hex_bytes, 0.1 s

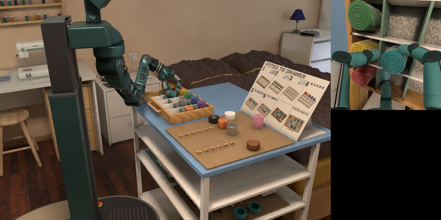R 32 646 1796, 40 92 -2, -92 40 1, 42, tips 0 -20 148, 29 17 152, -29 17 152. Base. Camera 724, -1 39 92, 100 3 0

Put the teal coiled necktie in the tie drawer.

800800800800800800D748007BF81484082981D7C082981D800800800
